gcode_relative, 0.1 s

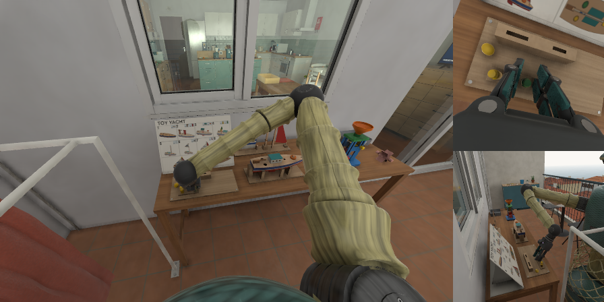R 645 -108 46, 51 -14 -85, -26 -96 0, 29. Camera 129 -39 621, 72 -35 -60, -43 -90 0

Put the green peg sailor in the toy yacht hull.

G91 G1 X0.2 Y-0.3 Z-0.6 A0.0 B0.0 C0.0 S0.0
